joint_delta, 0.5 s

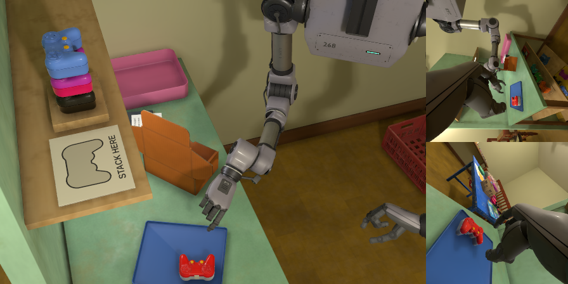R joints -9 -6 98 -33 -31 2, 491 -297 147, 35 -41 -85, 94 13 32, 33, tips 15 13 124, 23 80 125, 5 43 74, -11 40 66, -27 38 59. L joints 18 15 96 88 -105 -118, 479 143 260, 36 -65 -67, 70 66 -27, 17, tips 15 -24 124, 22 -68 126, 5 -43 74, -11 -40 66, -27 -37 60. Torso joints 594. Base. Camera 1319 -41 1382, -66 -20 -72, -29 96 1

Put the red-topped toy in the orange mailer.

R719506215516436461500t500500500i500499500m500500500r500500500l500500499 L499500500501500500499t500500500i500500500m500500501r500499500l500500501 B500500500
